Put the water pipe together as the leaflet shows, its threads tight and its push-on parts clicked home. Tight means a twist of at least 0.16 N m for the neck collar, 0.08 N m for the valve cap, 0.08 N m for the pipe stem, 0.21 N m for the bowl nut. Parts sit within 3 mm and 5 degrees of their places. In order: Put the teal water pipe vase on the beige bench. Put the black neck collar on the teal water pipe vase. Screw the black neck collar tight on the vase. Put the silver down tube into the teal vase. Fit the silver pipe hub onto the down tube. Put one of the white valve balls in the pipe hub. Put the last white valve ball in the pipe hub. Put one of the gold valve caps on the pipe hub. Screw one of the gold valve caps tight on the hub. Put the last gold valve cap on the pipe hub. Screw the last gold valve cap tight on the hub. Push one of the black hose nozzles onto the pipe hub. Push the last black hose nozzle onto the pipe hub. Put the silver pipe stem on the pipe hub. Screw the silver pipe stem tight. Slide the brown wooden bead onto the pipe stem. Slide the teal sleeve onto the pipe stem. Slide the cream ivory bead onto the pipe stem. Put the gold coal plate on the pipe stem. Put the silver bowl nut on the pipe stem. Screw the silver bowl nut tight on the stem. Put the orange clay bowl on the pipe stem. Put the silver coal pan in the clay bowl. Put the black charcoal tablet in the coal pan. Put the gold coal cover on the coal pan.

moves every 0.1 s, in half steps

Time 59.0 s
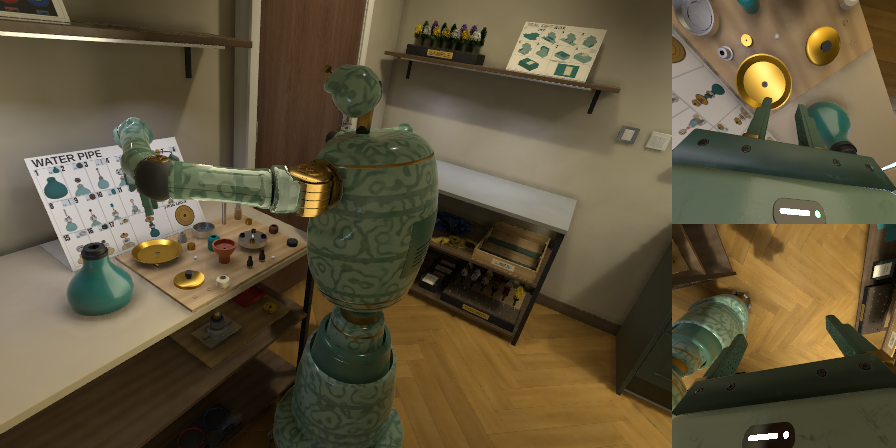C527 R584644643500600500554499584110e516599620 L388636505515599503516501401034e420585443

L543494596502474491500
L544494598504474491500
L544494598504472491500e499488562
L544494598504472491500
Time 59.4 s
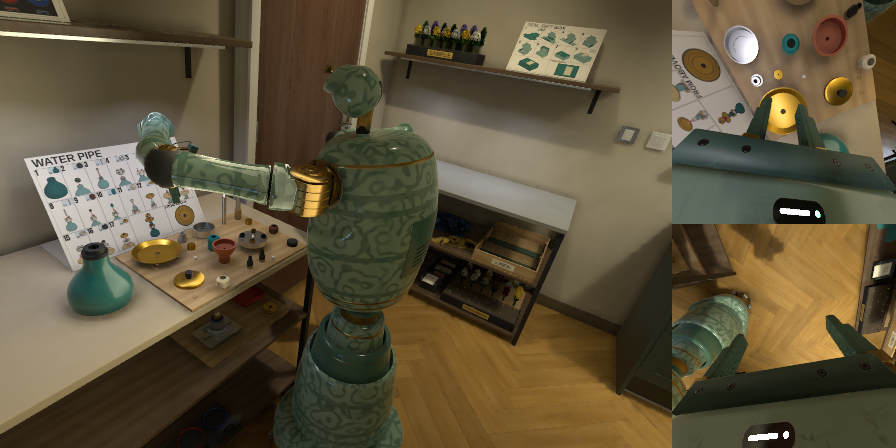C527 R584644643500600500554499584110e516599620 L398635527521597508537500407034e419583458

L541492597504474493500
L542494599506474492500
L544494598506472492500
L542494599507472494500
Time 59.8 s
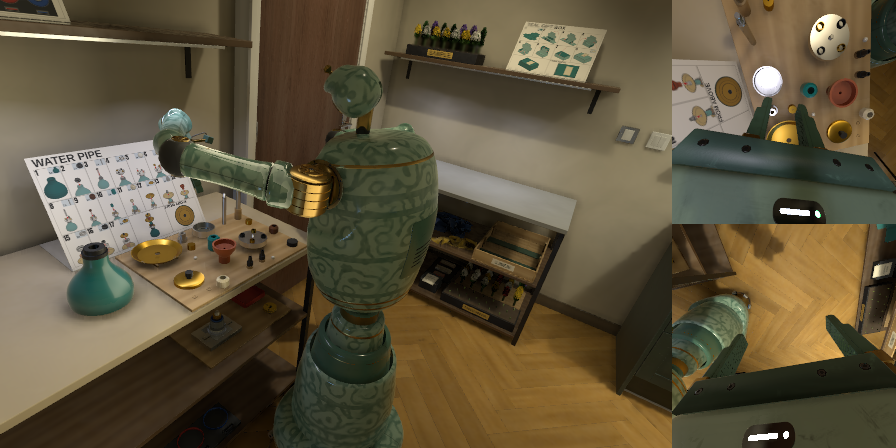C527 R584644643500600500554499584110e516599620 L407634549525596516555500416034e421582473

L541494597507472494500
L542494599507472494500e523496564
L540494599507474494500e528494569
L540494599509474494500e532498568
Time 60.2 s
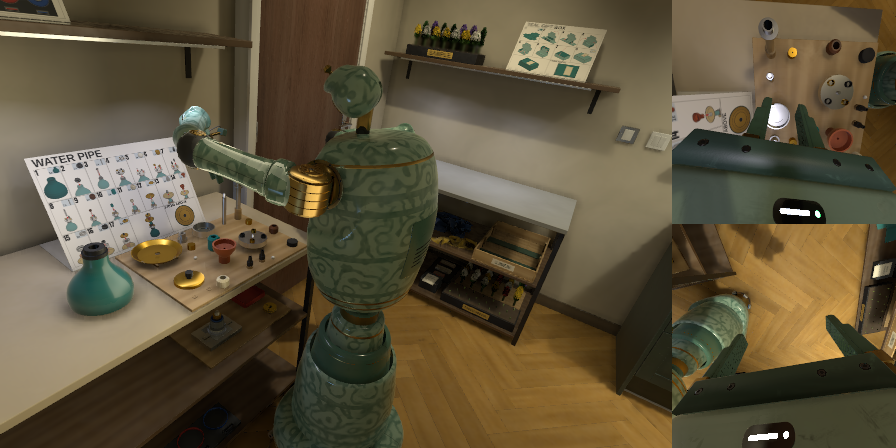C527 R584644643500600500554499584110e516599620 L417633571525594524571499430034e426582489

L539494597509472496500
L538494593509472496500
L534498586509474496500
L525512566508478498500
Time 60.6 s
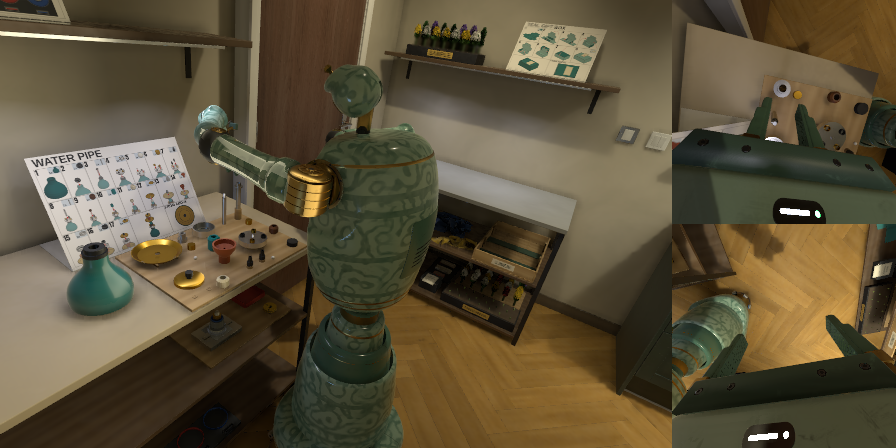C527 R584644643500600500554500584110e516599620 L425632592524591535584498446034e435583504

L515526544506482499500
L506530523504490499500
L500528506502496501500
L500516500
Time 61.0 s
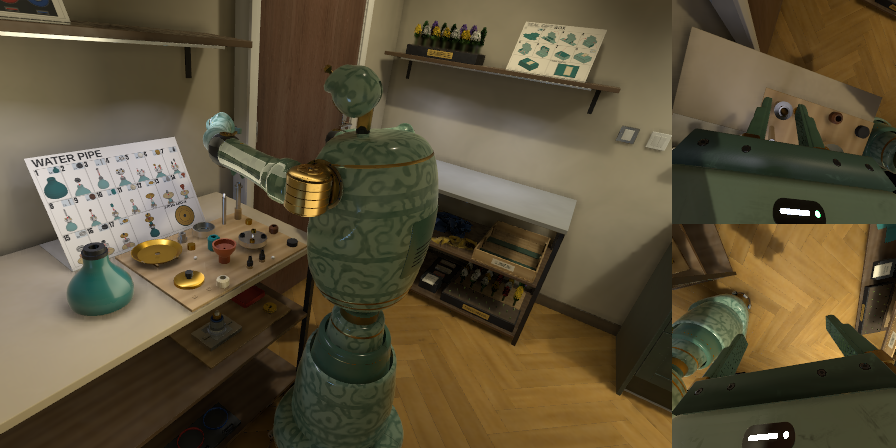C527 R584644643500600500554500584110e516599620 L427638598521590539588499453034e438587508

hold
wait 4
L500498498
hold
hold
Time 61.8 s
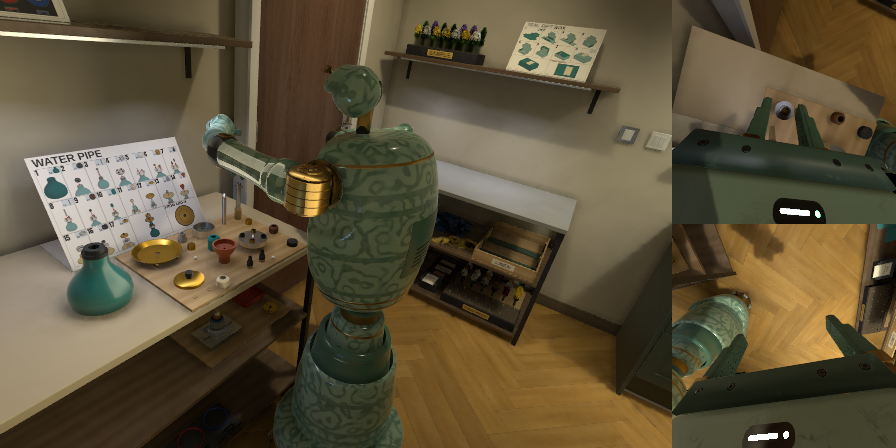C527 R584644643500600500554500584110e516599620 L427639598521590539588500453034e437587507

hold
L505512497
L509526494
L507528494502500500500
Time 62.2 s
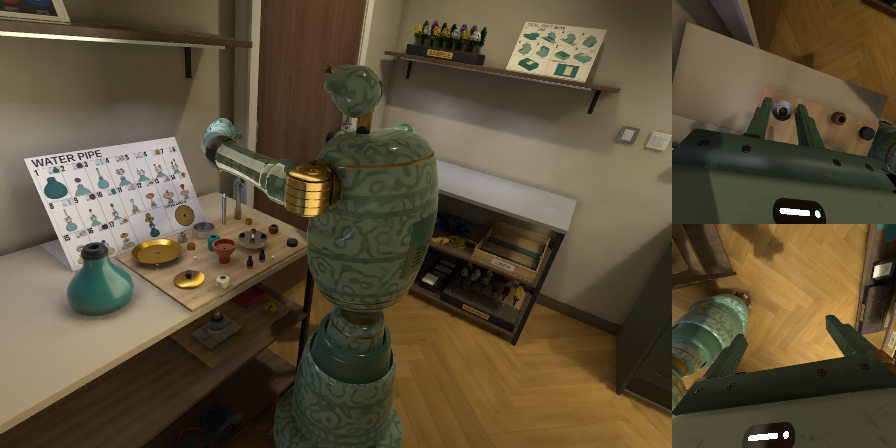C527 R584644643500600500554500584110e516599620 L428643597521590539588500453034e436588506

L501522498
L501512498
L502504500
hold
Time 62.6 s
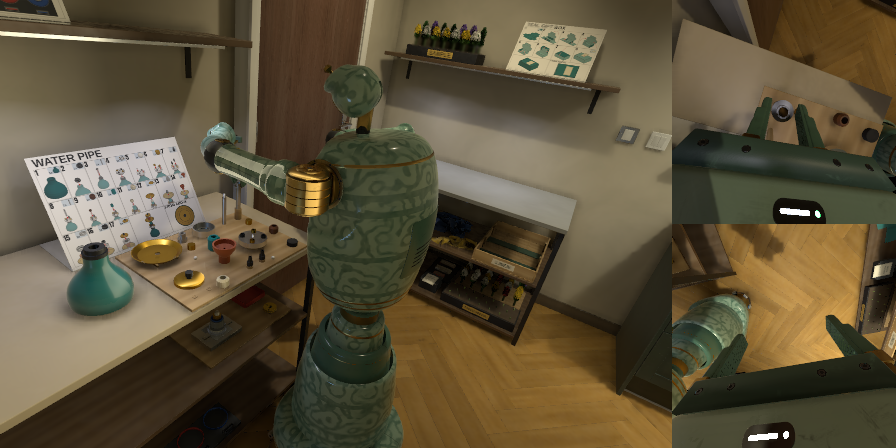C527 R584644643500600500554500584110e516599620 L428645597521589540588500453034e436590505

hold
L500498498500500500466
hold
L502498500
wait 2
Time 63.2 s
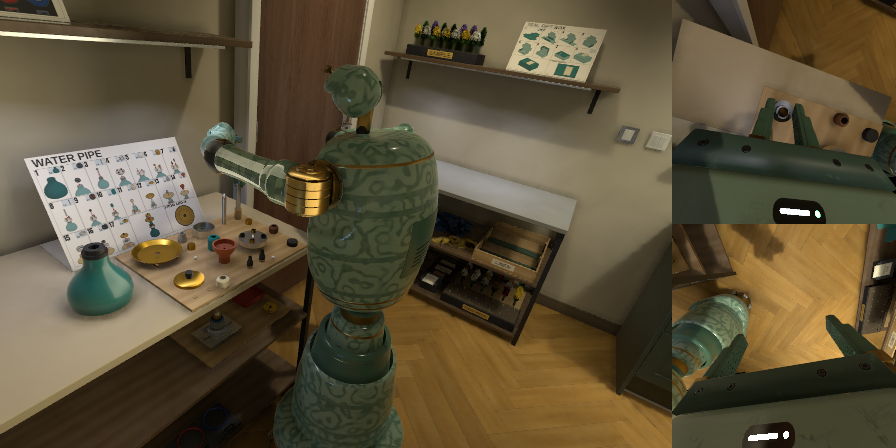C527 R584644643500600500554500584110e516599620 L428645597521589540588500453017e436590505

hold
hold
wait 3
L500478500e500480500
L500454500500498500500
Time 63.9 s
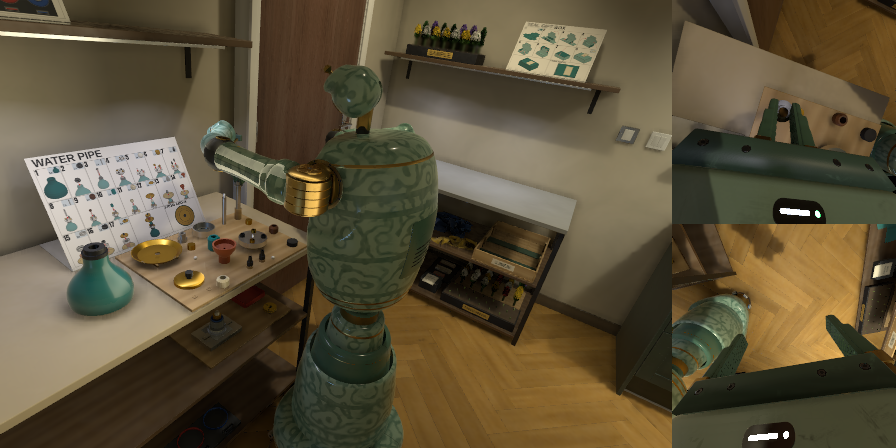C527 R584644643500600500554500584110e516599620 L428642597521589540589500454017e436589505

L501428498500492500500
L500410498500486500500
L496398493500478500500
L492394485500472500500e494432475
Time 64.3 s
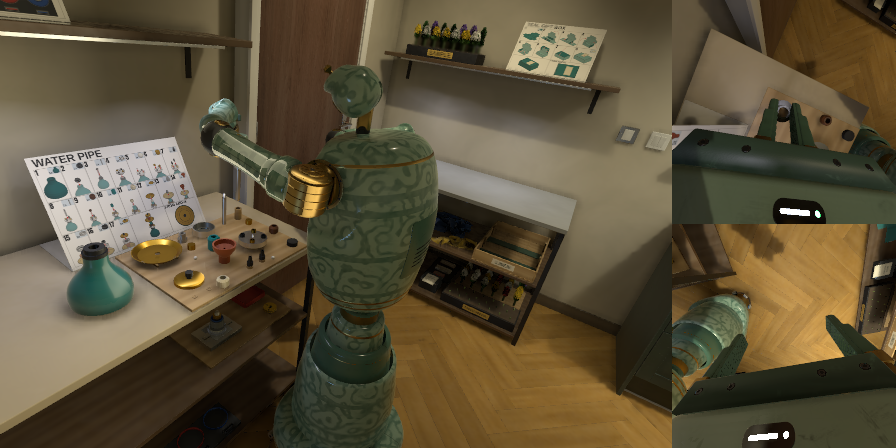C527 R584644643500600500554500584110e516599620 L428622596515589542594500466017e435578503

L489394480500470500500e499426471
L485398475500468500500e500432469
L482408461500468500500e497436457
L473422443500468500500e489442441
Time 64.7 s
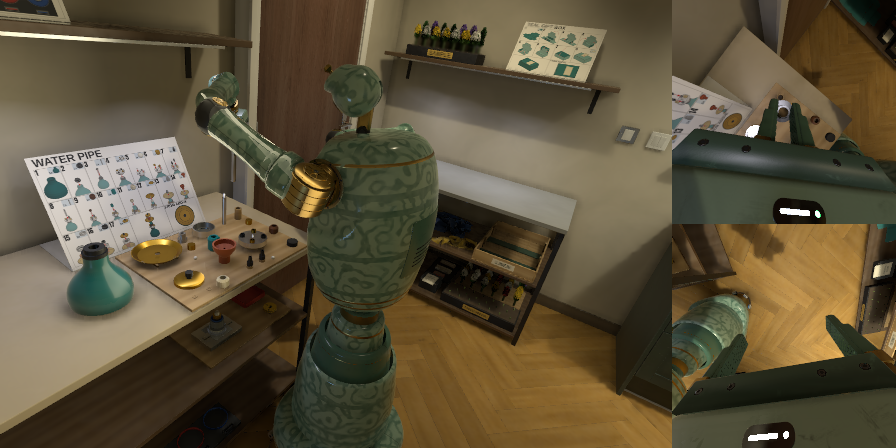C527 R584644644500600500554500584110e516599620 L424601589505589544599500490017e434562495

L466446422500470500500e482450422
L458472408500470498500e477466409
L455488404500468498500e480474404
L456502402500468500500e484482403
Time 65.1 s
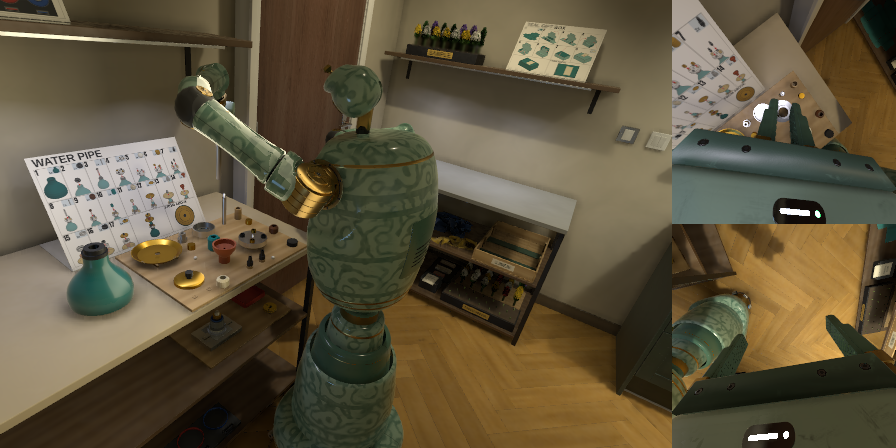C527 R584644643500600500554500584110e516599620 L415596570494589545599499514017e430554476

L458504401500468500500e488488406
L458504399498470499500e494492413
L456506400498470499500e499494416
L456506400498468500500e504498417
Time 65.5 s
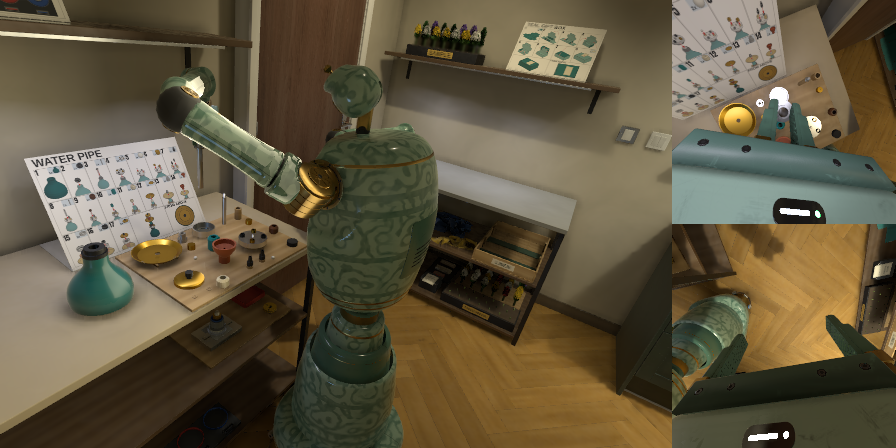C527 R584644643500600500554500584110e516599620 L405597548484589542593499537017e428552456

L456504400498468500500e507500422
L455506398498468499500e509506423
L455506398500468500500e512508425
L456506400500468500500
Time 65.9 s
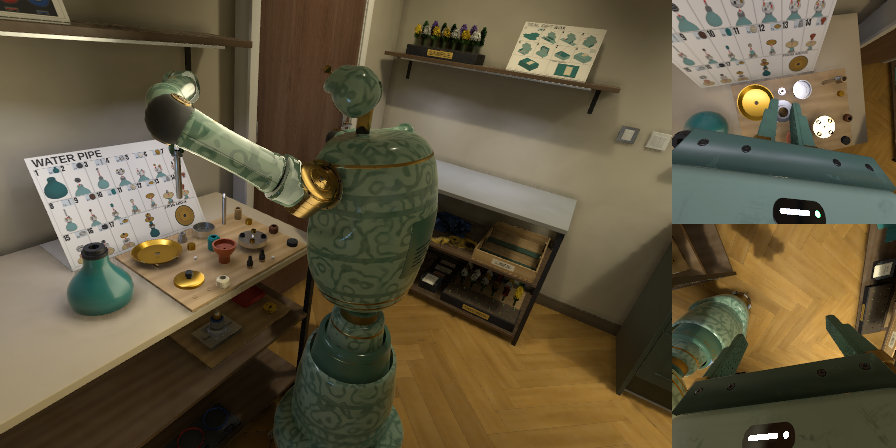C527 R584644643500600500554500584110e516599620 L395598526474589537581499559017e430553438

L458504399498468500500
L457504397498468500500
L456506400498468500500
L455506398498468500500e513536445
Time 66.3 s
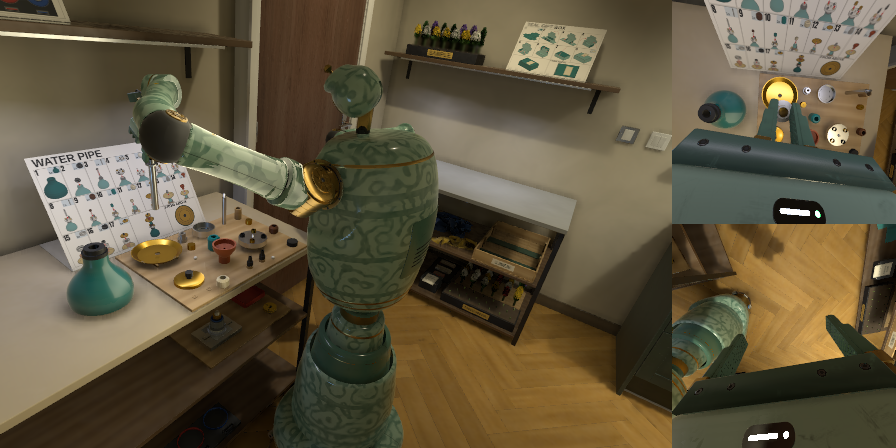C527 R584644643500600500554500584110e516599620 L385599504466590529564499577017e434557424

L457504397498468500500
L457504397500468500500
L458504399500468500500e514538457
L458504399498468499500
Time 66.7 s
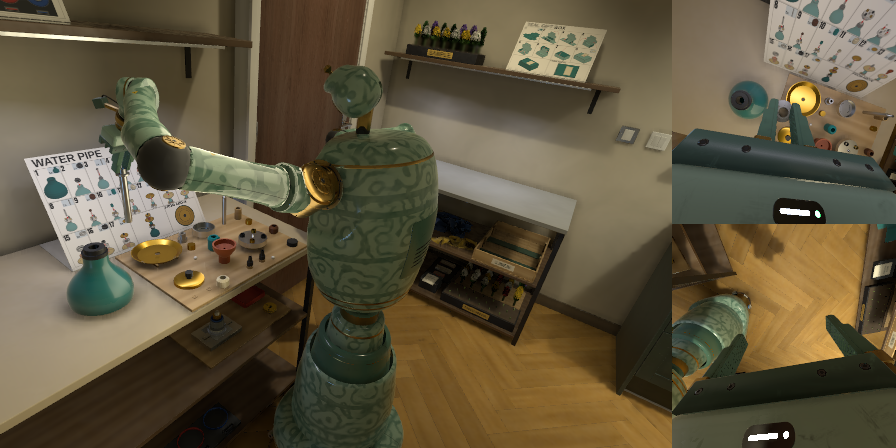C527 R584644643500600500554500584110e516599621 L376600482461590521544498590017e437566413

L456504400498468499500
L460504407498468500500
L470508423498472500500
L477510442498476500500
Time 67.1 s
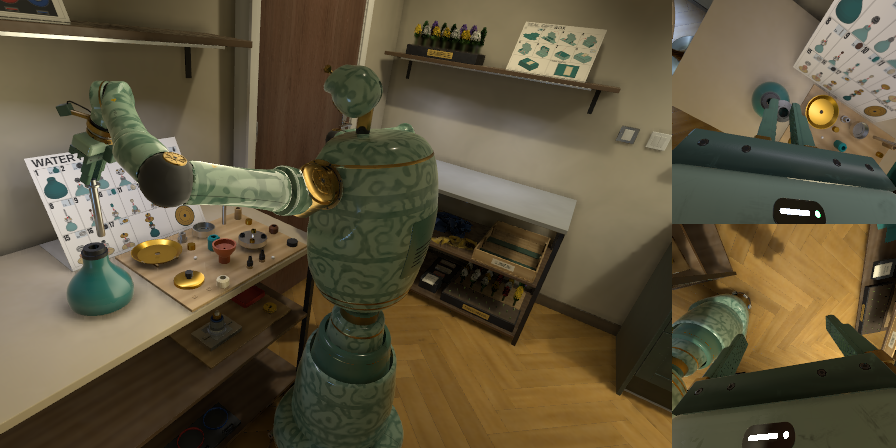C527 R584644643500600500554500584110e516599620 L368601463458590511523499597017e440571407

L485516465498484500500
L494520483
L500514494
hold
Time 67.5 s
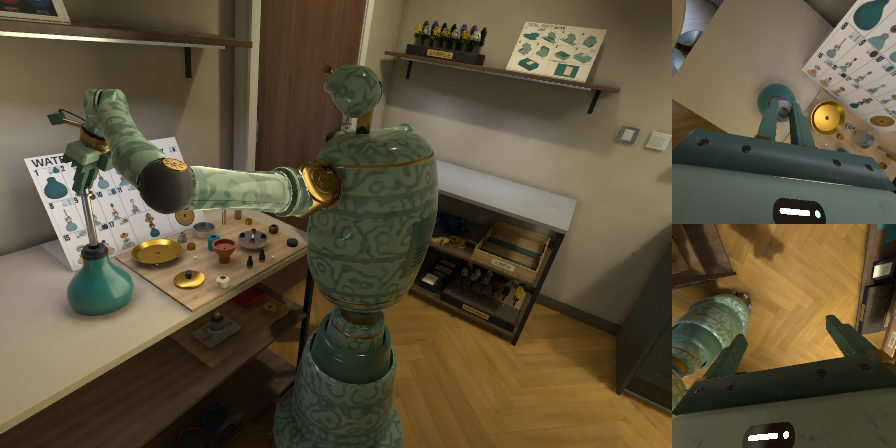C527 R584644643500600500554500584110e516599620 L367605460457590508518499598017e440573405

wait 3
L500498500
L500500500
L500502500500500502500
L500504500
